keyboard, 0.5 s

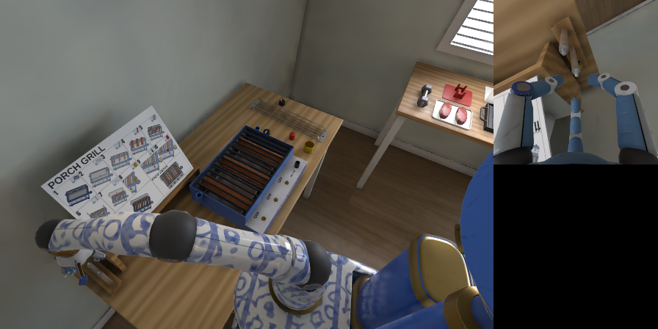R -473 840 302, -20 97 14, -98 -20 -6, 44, tips 0 -30 146, 26 15 147, -26 15 146. Base. Camera 1020, 2 77 63, 100 -3 0

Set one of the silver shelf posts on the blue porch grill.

> a3 f68 s4
